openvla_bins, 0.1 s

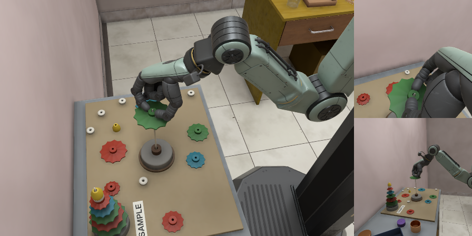R -59 -10 737, -22 80 55, -81 -47 36, 7, tips 23 38 129, 24 73 131, 8 54 75, -14 52 67. Camera 782, 0 -62 -79

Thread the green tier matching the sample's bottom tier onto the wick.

128 136 138 128 128 128 0 128 128 128 128 128 128 128 128 128 128 128 128
